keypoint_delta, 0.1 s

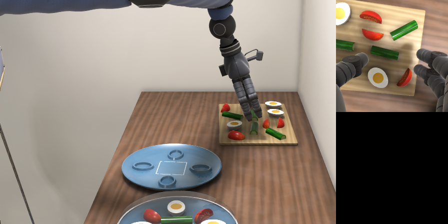R 231 583 1519, 33 94 -3, -2 -3 -100, 80, tips 0 -52 177, 15 51 178, -15 51 178. Base. Camera 1529, -1 36 93, 100 3 0

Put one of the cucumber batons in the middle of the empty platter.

R517522518503502497500495488t500500500i500501500m500501500 B500500500
